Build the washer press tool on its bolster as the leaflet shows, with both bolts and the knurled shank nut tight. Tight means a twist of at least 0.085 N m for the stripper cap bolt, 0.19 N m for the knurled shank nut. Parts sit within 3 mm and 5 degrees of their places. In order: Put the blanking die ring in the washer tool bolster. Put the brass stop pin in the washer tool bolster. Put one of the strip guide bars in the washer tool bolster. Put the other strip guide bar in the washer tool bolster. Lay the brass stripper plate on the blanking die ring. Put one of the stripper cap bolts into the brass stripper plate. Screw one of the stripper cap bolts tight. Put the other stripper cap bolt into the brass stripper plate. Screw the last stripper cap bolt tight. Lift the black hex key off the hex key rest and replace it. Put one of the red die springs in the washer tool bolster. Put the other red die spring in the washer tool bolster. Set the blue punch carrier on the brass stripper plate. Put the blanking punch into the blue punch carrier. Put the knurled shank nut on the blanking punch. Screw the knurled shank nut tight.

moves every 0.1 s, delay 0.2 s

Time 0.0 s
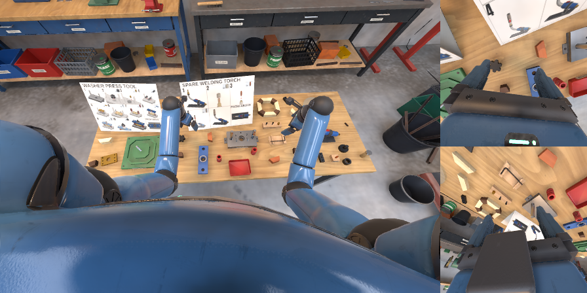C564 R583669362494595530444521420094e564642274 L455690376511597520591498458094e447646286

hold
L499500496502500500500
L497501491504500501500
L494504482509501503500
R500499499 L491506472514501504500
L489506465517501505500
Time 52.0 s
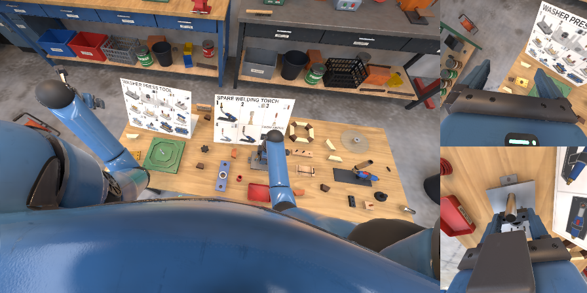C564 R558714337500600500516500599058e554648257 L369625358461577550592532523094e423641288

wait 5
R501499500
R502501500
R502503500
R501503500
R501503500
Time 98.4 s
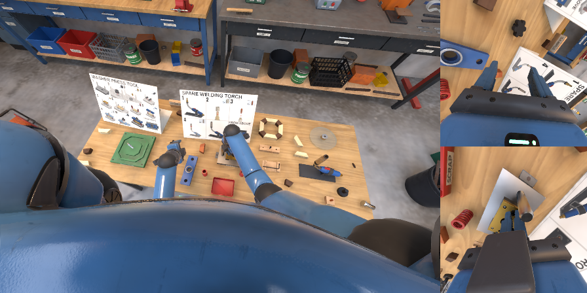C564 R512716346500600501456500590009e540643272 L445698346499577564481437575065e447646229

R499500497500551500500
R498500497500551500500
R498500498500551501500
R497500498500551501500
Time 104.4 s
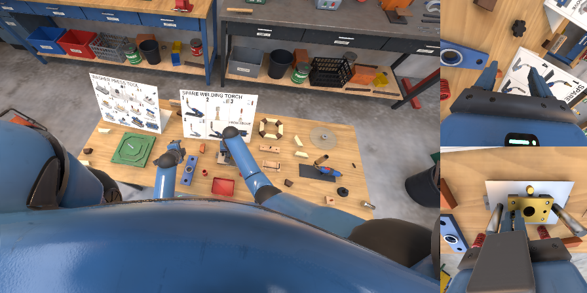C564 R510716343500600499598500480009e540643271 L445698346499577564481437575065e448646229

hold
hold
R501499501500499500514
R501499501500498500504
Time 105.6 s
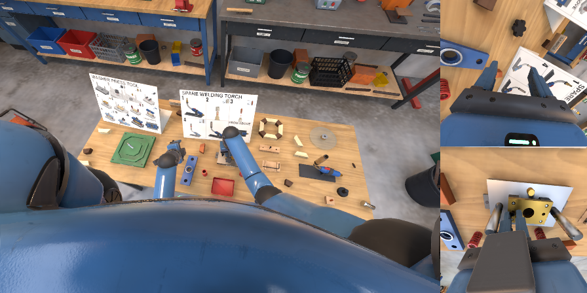C564 R511716343500600500595500531013e540644270 L445698346499577564481437575065e447646229

R503500502500443500500
R502500503500443500500
R501499504500442500500
R500499504500442500500
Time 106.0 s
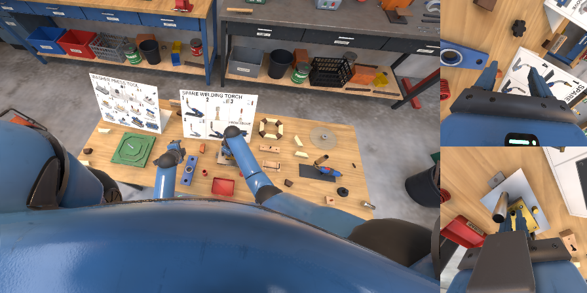C564 R512716344500600500536500593013e540643271 L445698346499577564481437575065e447646229

R499500503501442500500
R498500503501442500500
R497499502500442499500
R497499502500442499500
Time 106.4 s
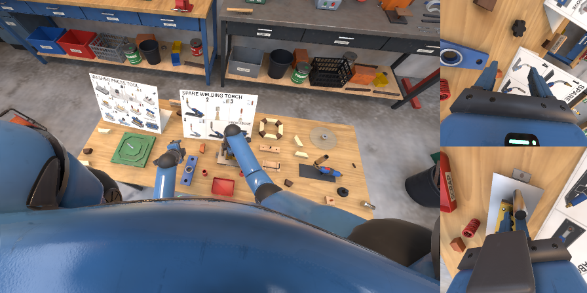C564 R512716346500600500460500591013e540643272 L445698346499577564481437575065e447646229

R497500501500442500500
R497500501500446500500
R498500501500466500500
hold
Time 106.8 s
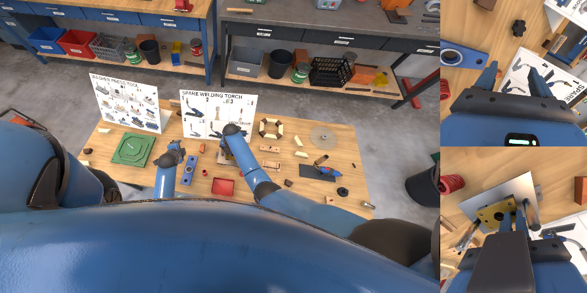C564 R510716347500600500401500515013e539642274 L445698346499577564481437575065e447646229

hold
hold
R500499500500500500487
R500499500500501500500
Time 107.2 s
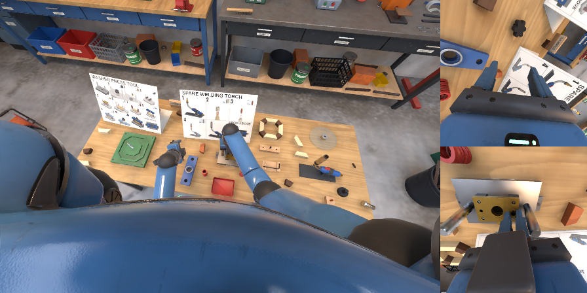C564 R510716347500600500400500496013e539642274 L445698346499577564481437575065e447646229

hold
R500500499500505500500
R502500499500525500500
R503500499500545500500
R504500498500555500500
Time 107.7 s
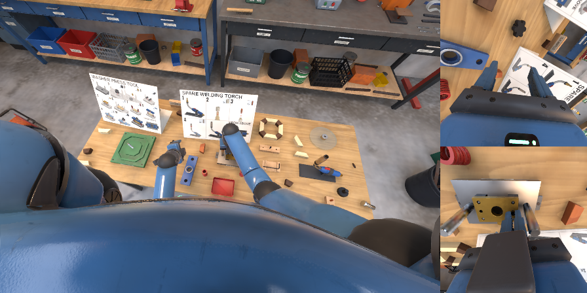C564 R510716347500600500400500500008e539642274 L445698346499577564481437575065e447646229

R503500497500558500500
R503500497500558500500
R502500496500557500500
R501500496500558500500
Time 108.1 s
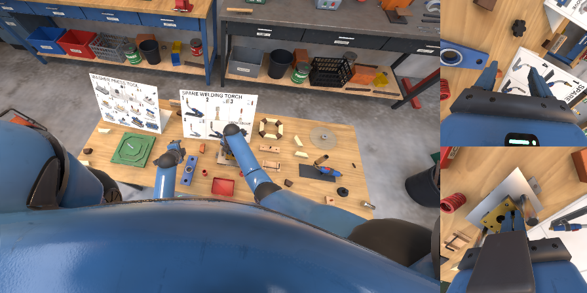C564 R511716346500600500429500571008e540642273 L445698346499577564481437575065e447646229

R500500496500558500500
R499500496500558501500
R498500497500558501500
R498500497500558500500
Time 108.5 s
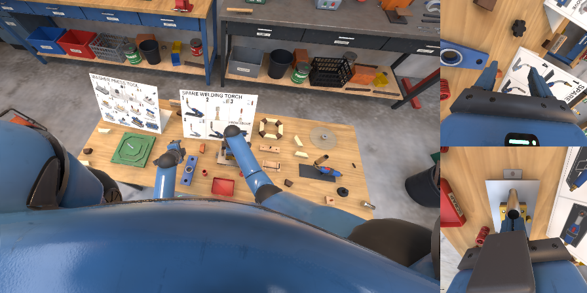C564 R512716345500600500510500599008e540643271 L445698346499577564481437575065e447646229

R497500498500558500500
R497500499500558501500
R496500500500558501500
R496500501500558500500
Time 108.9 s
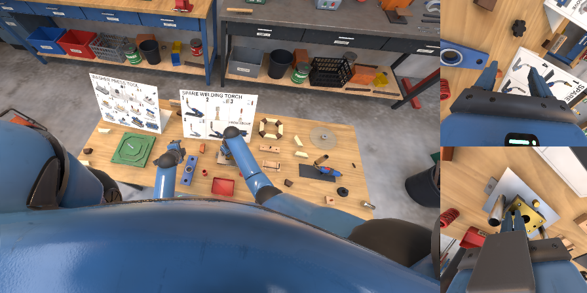C564 R511716343500600500584499554008e540644270 L445698346499577564481437575065e447646229

R497500501500554500500
R498500501500534501500
R500500501
hold
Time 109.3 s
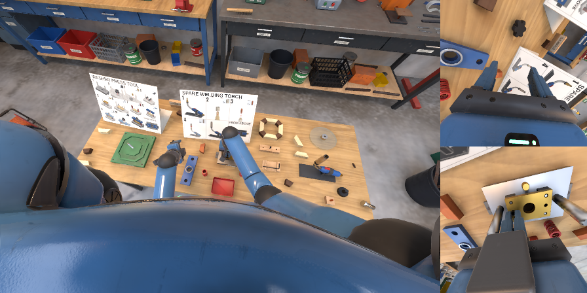C564 R509716343500600500596500471008e540643271 L445698346499577564481437575065e447646229

hold
R501500501500499500515
R501500501500499500506
hold
R501500501501495500500
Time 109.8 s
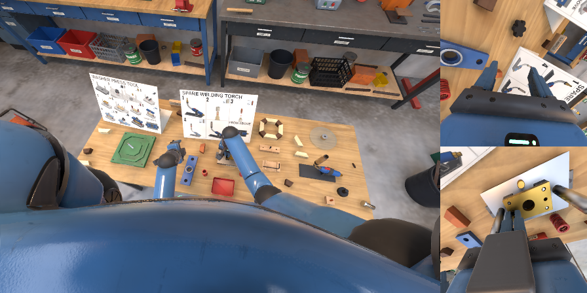C564 R509716343500600500592500462008e540643271 L445698346499577564481437575065e447646229

R502500500501475500500
R503500499500454499500
R503500500500445499500
R503500501500443500500
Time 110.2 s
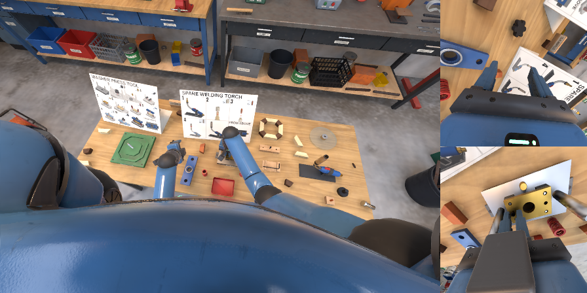C564 R510716343500600500598501478014e540644270 L445698346499577564481437575065e447646229

R503500501500442500500
R503500502500441500500
R503499503500442500500
R502499503500442500500
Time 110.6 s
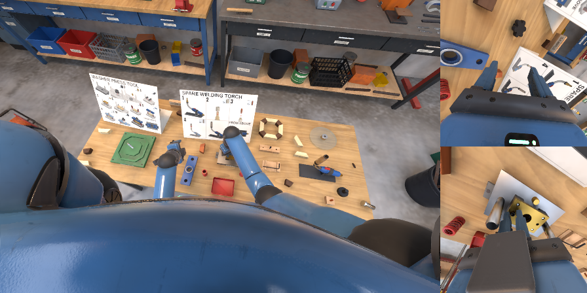C564 R511716344500600500573500569014e541644271 L445698346499577564481437575065e447646229

R501500503500442499500
R500500504501442499500
R499499504500442500500
R498499503500442500500
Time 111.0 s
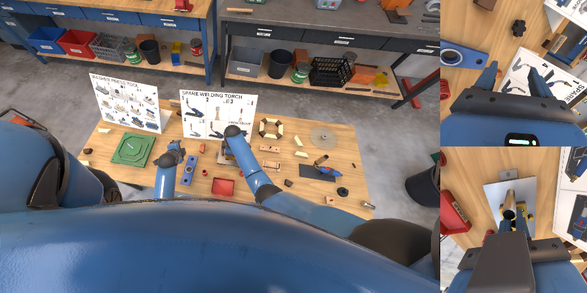C564 R512716345500600500492500600014e540643272 L445698346499577564481437575065e447646229

R497500503500442500500
R497500502500442500500
R497500501500442500500
R497500500500446500500
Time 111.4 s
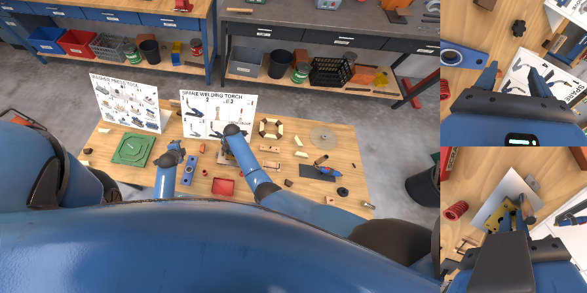C564 R511716347500600500417500556014e539642274 L445698346499577564481437575065e447646229

R498499500500467500500
R499499500501489500500
hold
R500500500500500500500
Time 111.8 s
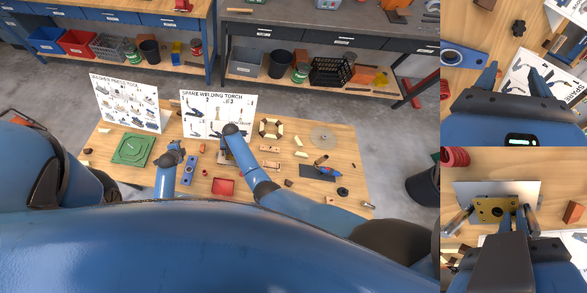C564 R510716347500600500400500496014e539642274 L445698346499577564481437575065e447646229

hold
R500500500500500500486
R500500500500501500500
hold
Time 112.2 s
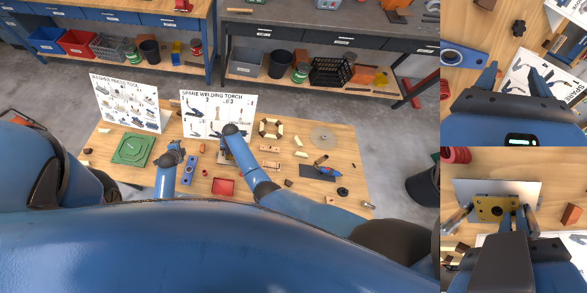C564 R510716347500600500400500496014e539642274 L445698346499577564481437575065e447646229

R500500500500501500500
R501500500500505500500
R502500500500525500500
R503500499500546500500
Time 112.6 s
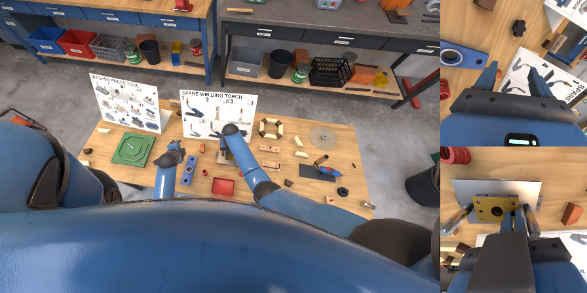C564 R510716347500600500400500497009e539642274 L445698346499577564481437575065e447646229

R504500499500555501500
R503500498500557501500
R503500497500557500500
R502500497499558500500
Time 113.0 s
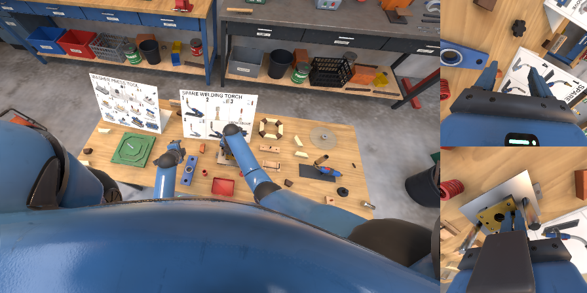C564 R511716346499600500422499562009e540643273 L445698346499577564481437575065e447646229

R501500497499558500500
R501499497500558500500
R500499497500558500500
R499500497499558500500
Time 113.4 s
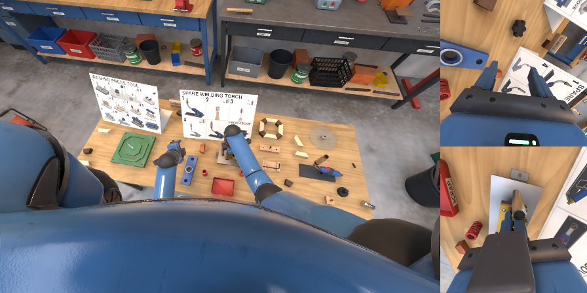C564 R512716345499600500488500599009e540643272 L445698346499577564481437575065e447646229

R498500497499558500500
R497500498500558500500
R497500499500558500500
R497500500500558500500
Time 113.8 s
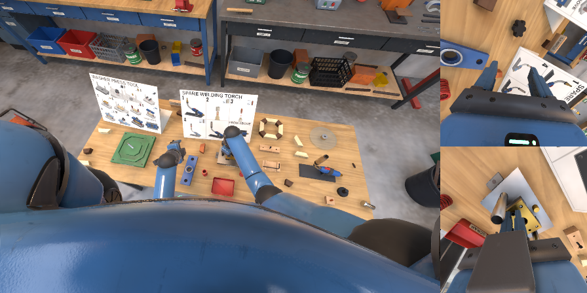C564 R511716344500600500577500563009e540644271 L445698346499577564481437575065e447646229

R497500501500558500500
R497500501500554500500
R498500501500534500500
hold
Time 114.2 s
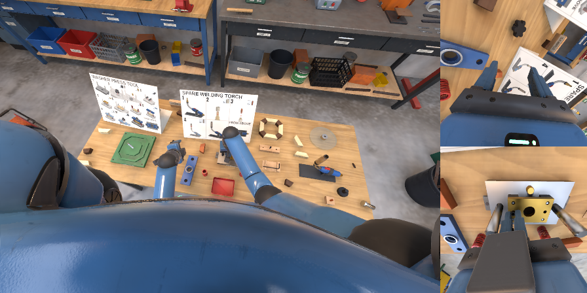C564 R510716343500600500600500490009e540643271 L445698346499577564481437575065e448646229

hold
hold
R501499501501499500515
R501499501501499500505
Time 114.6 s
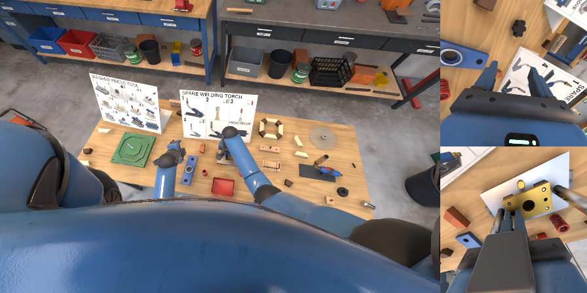C564 R509716343500600500592500461009e540643271 L445698346499577564481437575065e447646229

R501499501500499500500
R501499501500495500500
R502500500500475500500
R502501499500454500500
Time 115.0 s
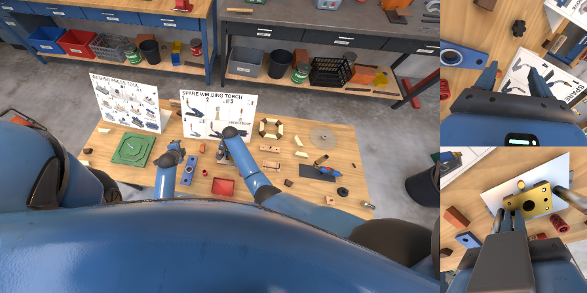C564 R510716343500600500593500462012e540643271 L445698346499577564481437575065e447646229

R503500500500445500500
R503499501500443500500
R503500501500442500500
R503500502501442500500
